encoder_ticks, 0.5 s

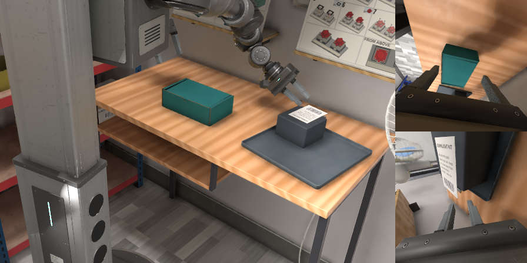R joints 70 4 -137 28 -81 -16 129, 601 -446 890, 2 -82 -57, -1 57 -82, 30. L joints 89 18 -113 93 -44 7 64, 518 37 972, -5 -40 -91, 98 -19 3, 100. Torso joints 861. Base. Camera -852 -721 1584, 78 36 -51, 44 -90 5
2844,2089,494,2361,1128,1865,3515,30,3059,2250,761,3101,1544,2127,2779,100,861,0,0,2048

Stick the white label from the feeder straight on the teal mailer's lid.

2800,2079,474,2254,1135,1887,3479,30,3059,2251,762,3101,1544,2126,2779,100,861,0,0,2048
